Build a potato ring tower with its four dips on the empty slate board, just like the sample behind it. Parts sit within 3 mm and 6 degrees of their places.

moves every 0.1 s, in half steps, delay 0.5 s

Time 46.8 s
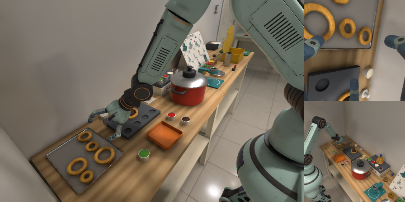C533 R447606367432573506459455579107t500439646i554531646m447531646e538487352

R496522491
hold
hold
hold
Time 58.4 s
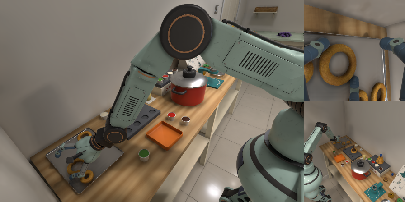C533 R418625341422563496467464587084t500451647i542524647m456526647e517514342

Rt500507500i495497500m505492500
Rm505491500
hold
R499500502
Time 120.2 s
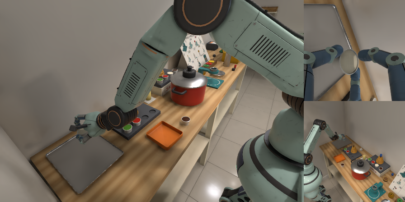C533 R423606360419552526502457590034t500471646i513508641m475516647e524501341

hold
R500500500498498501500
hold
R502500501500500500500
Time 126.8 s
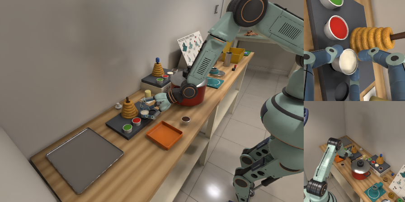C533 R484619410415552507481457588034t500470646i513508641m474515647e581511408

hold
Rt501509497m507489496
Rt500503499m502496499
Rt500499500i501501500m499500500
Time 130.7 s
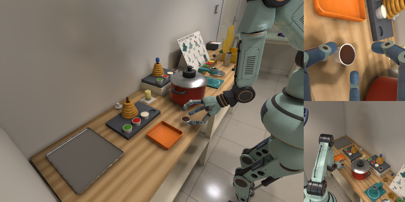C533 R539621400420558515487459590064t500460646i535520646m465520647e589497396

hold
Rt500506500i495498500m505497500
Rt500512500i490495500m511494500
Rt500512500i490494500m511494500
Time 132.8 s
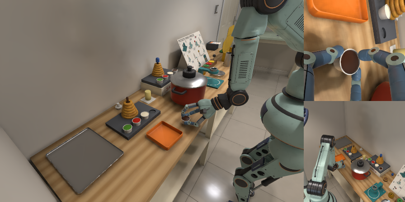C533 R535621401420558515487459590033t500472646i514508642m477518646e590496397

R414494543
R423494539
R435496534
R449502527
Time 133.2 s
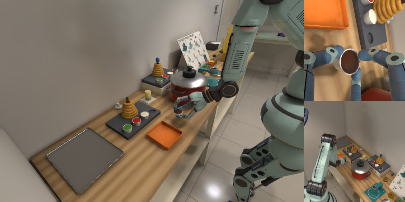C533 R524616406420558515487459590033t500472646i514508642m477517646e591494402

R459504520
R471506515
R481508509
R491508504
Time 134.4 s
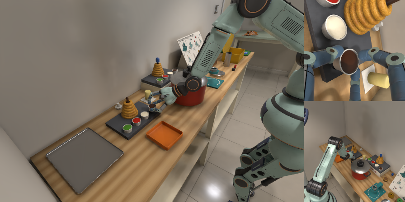C533 R494618422420558515487459590033t500471646i514508642m475516647e585504412

R500508500
R500510500
R500510500
R500508500
R502510501m509484494
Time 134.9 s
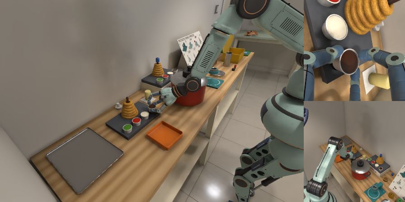C533 R494619422420558515487459590033t500471646i514508642m475516647e585504412

R500512500
R498500499
hold
R498498501
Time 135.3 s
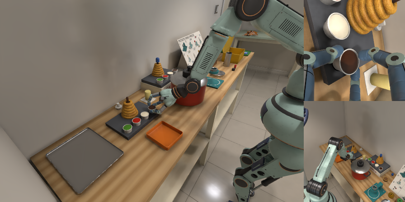C533 R494621422420558515487459590033t500471646i514508642m476516647e584506412

hold
hold
hold
hold
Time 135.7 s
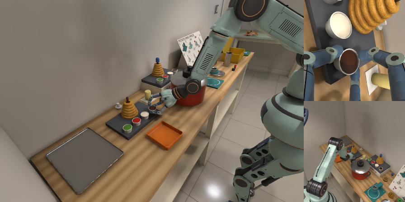C533 R494621422420558515487459590034t500471646i514508642m475515646e584506412

hold
R500502500
R500506500
R500508500
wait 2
Rt501510497m509488496
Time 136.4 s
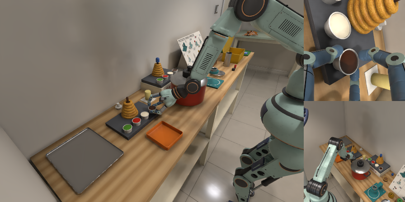C533 R494621422420558515487459590034t500471646i514508642m475515646e584506412

Rt500504499m503494499
Rt500499500i501500500m499500500
Rt500497500i503502500m498501500
Rt500495500i505503501m496502500
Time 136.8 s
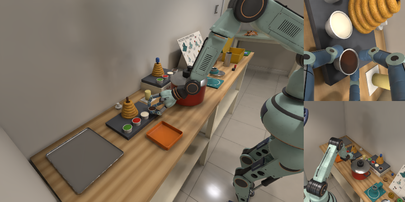C533 R494622422420558515487459590034t500471646i514508642m475515646e583507412

Rt500492500i512507503m493503500
Rt500495500i513508503m495502499
Ri512507503
hold
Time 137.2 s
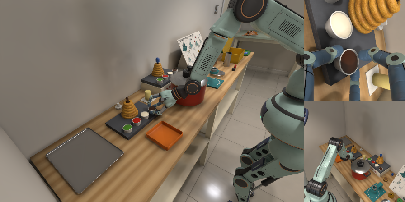C533 R494622422420558515487459590037t500469646i515508642m473517647e583507412

Ri504502501
Ri503501501m500499501
Ri502501501
hold
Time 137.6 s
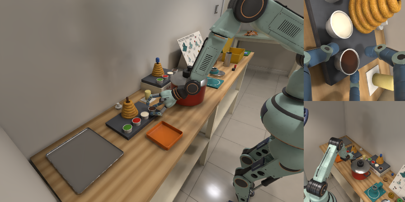C533 R494622422420558515487459590055t500463646i527516645m468519646e583507412

R502500501
R511486499
R521468498t500503500i497498500m504498500
R521446500t500504500i495498500m505497500
R513432504498502499500t500504500i495498500m505497500
R503418518498504499500t500504500i495498500m505498500
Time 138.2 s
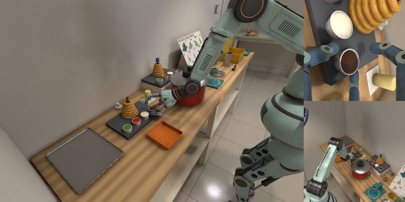C533 R494622422420558515487459590058t500463646i532518647m468518647e583507412

R497406532500506500500t500504500i497498500
R494408550501506498500t500502500i497498499m504498499
R492418566501506498500t500501500i499499500m501499500
R494434581498506499500t500502500i496497499m504497499
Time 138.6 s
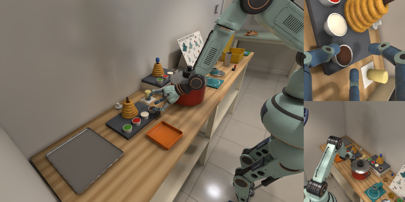C533 R498612422420558515488459591050t500466646i528517647m472516647e589498412

R502450592498506499500t500501500i500500501m499500500
R512466601501508498500i501500500
R521482605501508498500
R527492605500508500500m499501500
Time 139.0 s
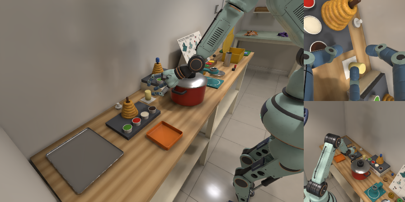C533 R497595430421559518491460591042t500470646i525515646m475514647e597488414

R532498602500508500500
R536502601501508498500
R541504600501510498500
R543504599500510500500
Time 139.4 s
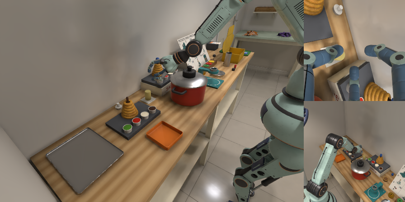C533 R498585451423560522495460592041t500471646i524514647m475514646e604484421

R544504597500508500500
R548506596501508498500
R551508595501510498500
R551510593501508498500
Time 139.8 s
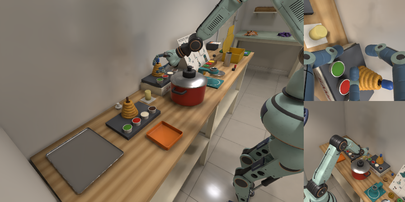C533 R507585476425560527501460592042t500471646i525514646m475514646e609484432

R553512593501508498500
R556518592498508499500
R554522590498508499500
R552526589501508498500
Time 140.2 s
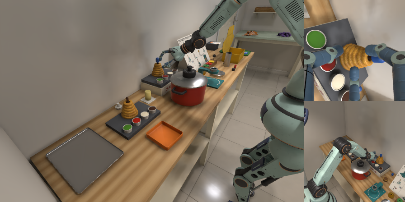C533 R516586494427561530505461592042t500471646i525514646m475514646e612485439

R552532589501508498500
R547542586500508500500
R539552583500508500500
R524562577501506498500
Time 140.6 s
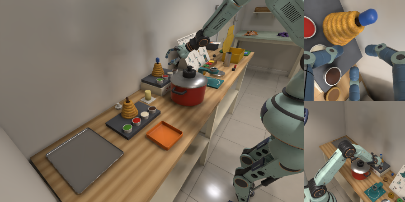C533 R529590516429562534511462592042t500471646i525514646m475514646e616489451

R511572572501506498500
R494574559
R481568545502504501500
R477552529502504501500
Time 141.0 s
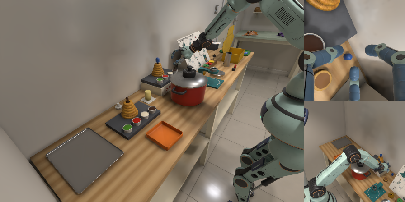C533 R539598533431562537515462591042t500471646i525514646m475514646e618495459

R479536517
R485520508
hold
hold
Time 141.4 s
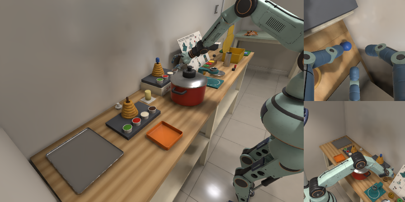C533 R540613547433563539517462591042t500471646i525514646m475514646e617509470

hold
R487512503
R475524508
R475528510
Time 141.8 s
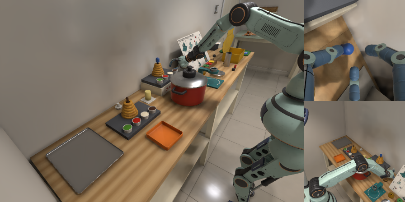C533 R537620551434563541519461590042t500471646i525514646m475514646e614519473

R478524511
R483520510
R485514508
R492508506
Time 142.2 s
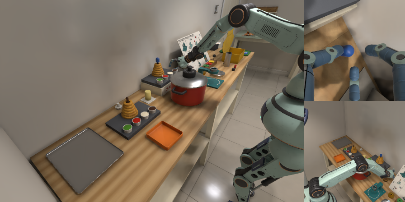C533 R535622551434563541519461590042t500471646i525514646m475514646e613521473

hold
hold
Rt500505500i495498500m505497500
Rt500502500i499500500m501499500
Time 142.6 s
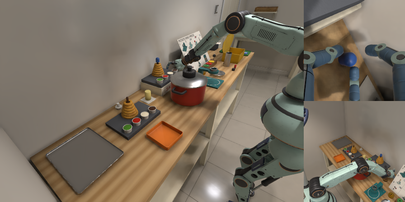C533 R531627553434563541519461590042t500471646i525514646m475514646e610528475

Rt500504499i494497498m506497498
Rt500504500i496498500m504498500
hold
Rt500503501i498499501
Rt500499500i497498500m499500500
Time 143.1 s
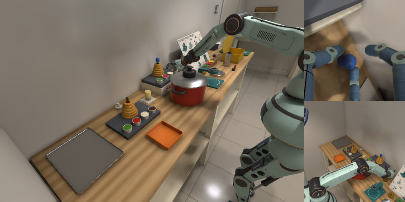C533 R530628554434563541519461590038t500473646i524514646m477513647e610530475

Ri496498500
Rt500503499i497498499m504497499
Rt500507498i494497497m509495497
Rt500510497i492495495m512493495
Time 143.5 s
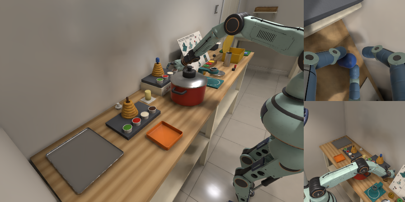C533 R530628554434563541519461590030t500477646i520512646m480512646e610530475

hold
Rt500509497i495497498m508491496
Rm507490496
Ri498499500m507489496
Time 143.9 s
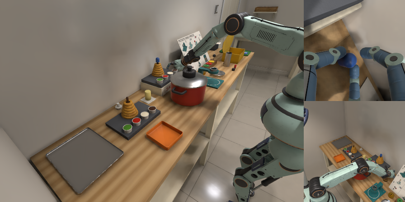C533 R530628554434563541519461590028t500476646i516510646m480512646e610530475

R500496500i498499499
R501474498
R501448498
R504422499502502501500m506488495
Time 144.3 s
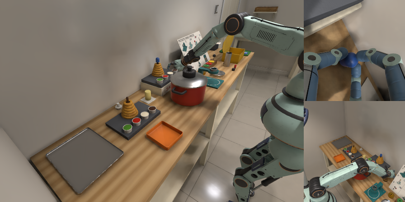C533 R530628554434563541519461590019t500479646i510506643m485513646e610530475

R510410494502506501500
R517402490502508501500
R526408482501508498500
R535428470499506498500
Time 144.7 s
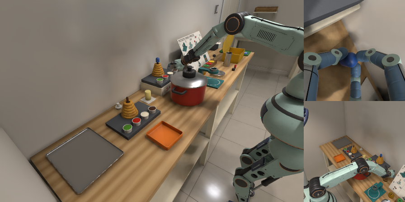C533 R530624554434563541519461590019t500479646i510506643m484512646e611526474

R537452456495506495500
R528478435490504491500i499500500m506488495
R513500414489500489500
R490508402491496489500
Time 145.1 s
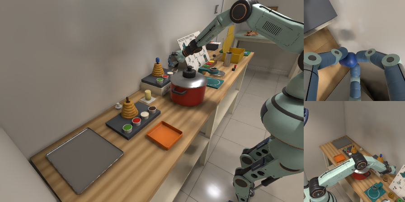C533 R532607553435562544522460589019t500479646i509506642m484511646e613513470

R469506400492494492500
R455498399493494494500i499499499
R449488399495492495500
R448480403497492495500
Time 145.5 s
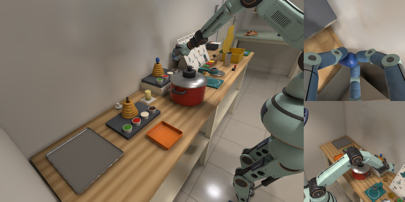C533 R539595541440567544524463589019t500479647i509506642m483511646e617495459

R446474404501492498500
R445472406500492500500i501500500
R444472408500492500500
R446470410502492501500
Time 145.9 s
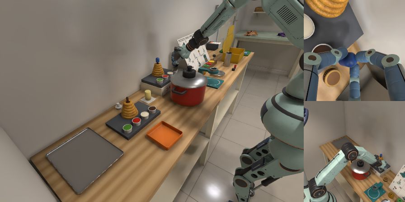C533 R534595523442571539520465592019t500479647i509506643m482510646e615491452

R444468410502492501500i499499500
R443468412501492502500
R443468412501492504500
R443468414503492505500
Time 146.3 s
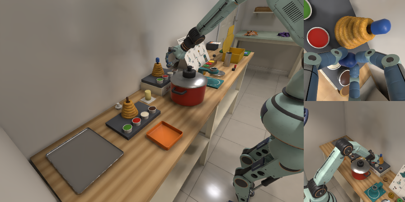C533 R520589500441572535513465593019t500479647i509506642m482510646e611485439

R441468411503492505500
R440470411502492507500
R440472411502492509500
R441476413502494507500
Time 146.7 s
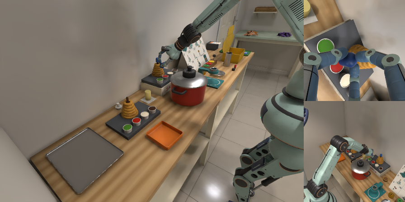C533 R509583482439572533509464593019t500479647i509505642m482510646e609483431

R439478413500494506500
R437484412500492506500
R436488410500492508500
R437500412500494506500
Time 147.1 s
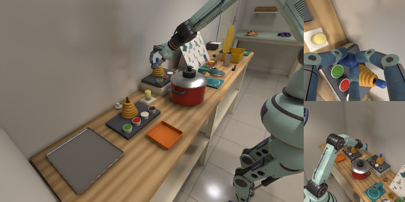C533 R496576463434569531505462593019t500479647i509505642m482510646e606482423

R437512414500494506500
R443530422
R453544437500496500500
R465554455499498498500
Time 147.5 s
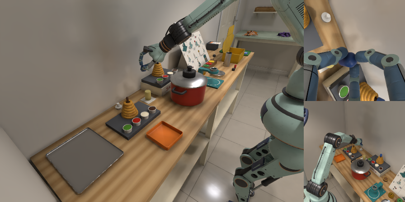C533 R483571444430565529502462592019t500479647i509505642m482510646e601485415

R477558469499500498500
R488554484501500498500
R492546492501500498500
R495534496
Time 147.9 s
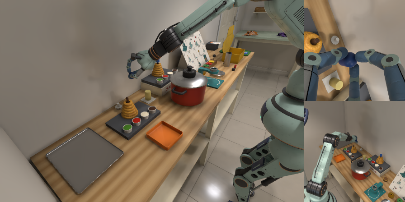C533 R470574425426562526500462592019t500479647i509505642m482510646e593493408

R499522498
R500514500
R500508500
hold
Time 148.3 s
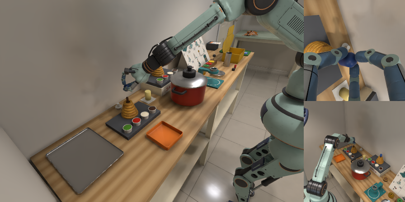C533 R464586418428564526499462592019t500479647i509505642m482510646e586502405

R500500500
hold
hold
R500502500
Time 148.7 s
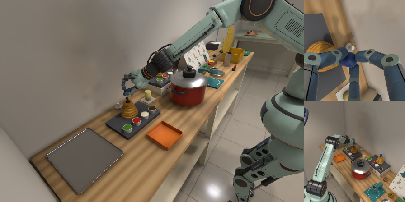C533 R464592417428564526499462592019t500479647i509505642m482510646e584505404

R500504500
R500508500
R500510500
R500510500
R500510500
R500512500
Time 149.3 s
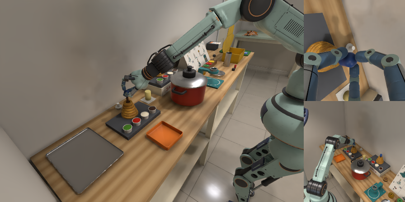C533 R464592417428564525499462592019t500479647i509505642m482510646e583506404

R500512500
R500512500
R500512500
R498510499
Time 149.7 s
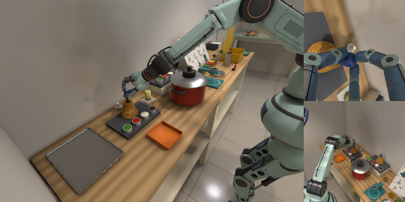C533 R464594417428564525499462592019t500479647i509505642m482510646e583507404

R498510499
R500508500i501500500
hold
hold
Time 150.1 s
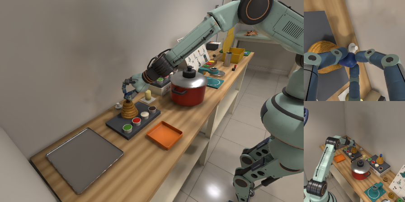C533 R464597417428564525499462592019t500479647i509505642m482510646e582508404

Rt500507497m506493497
Rt500502499m502497499
Rt500499500m499500500
Rt500497500i502502500m497501500
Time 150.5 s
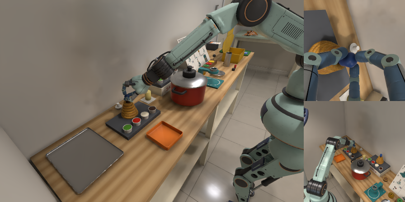C533 R464599417428564525499462592019t500479647i509505642m482510646e581509404

Rt500495500i504503500m495502500
Rt500495500i511507503m494502500
Rt500497500i511506503m496501500
Ri509505503
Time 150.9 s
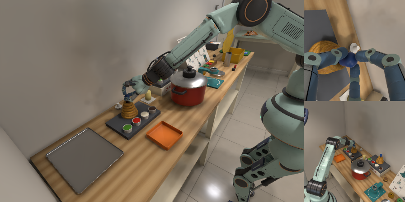C533 R464599417428564525499462592020t500478647i510505642m483511646e581509404

hold
Ri503501501
hold
hold
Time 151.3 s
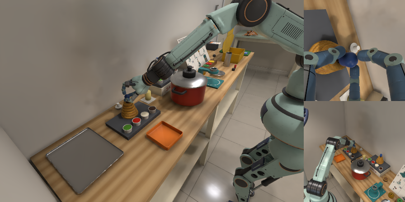C533 R464599417428564525499462592032t500473647i516510644m477513646e581509404

R514486494
R530470490t500494500i506504501m495504500
R544454489t500484500i514509501m486508500
R552448492m487508500
R560442494
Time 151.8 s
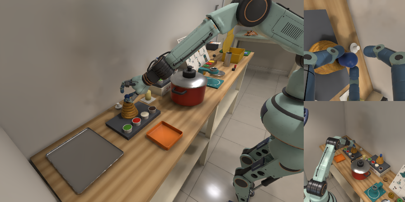C533 R464599417428564525499462592038t500473647i523513646m476513646e581509404

R561442496t500497500
R556446499
R548456501
R537468502
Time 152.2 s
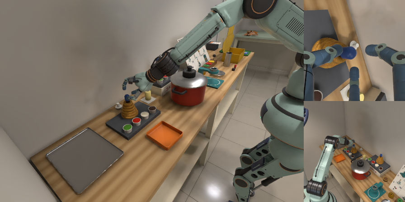C533 R471591415427564525499462592056t500463647i531518647m469518647e588498403

R526478503
R514490502
hold
hold
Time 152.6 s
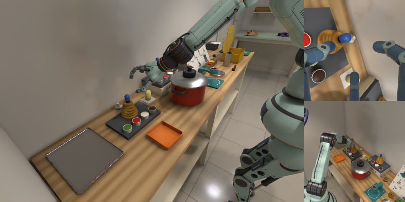C533 R483579414427564525499462593070t500457647i537522647m463522647e599485404

hold
R500500500
hold
hold
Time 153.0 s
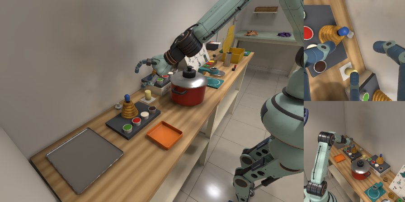C533 R487575415428564525499462592070t500457647i537522647m463522647e603482404

hold
hold
hold
hold
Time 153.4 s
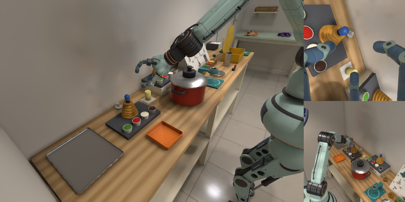C533 R487575415428564525499462592070t500457647i537522647m463522647e603482404

hold
hold
hold
hold
